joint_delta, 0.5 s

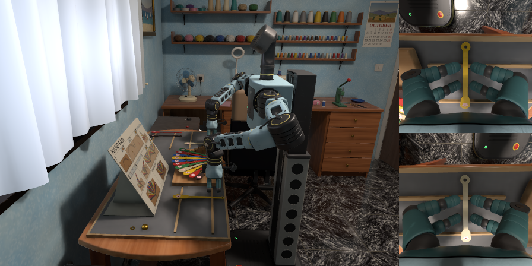R joints 88 87 -117 137 68 -71 -35, 297 -292 43, 0 0 -100, 0 100 0, 14, tips 19 -15 109, 19 15 109, -19 15 109, -19 -15 109. L joints 87 94 -116 136 68 -71 -44, 293 326 44, 0 0 -100, 0 100 0, 13, tips 19 14 109, 19 -15 109, -19 -15 109, -19 15 109. Torso joints 685. Base. Camera 320 1376 662, 3 -95 -32, -100 -3 1

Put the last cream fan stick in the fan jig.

R459466477465456551520501t500501500i500500500m500500500r500500500 L500500500500500500500501t500499500i500500500m500500500r500500500 B500500500
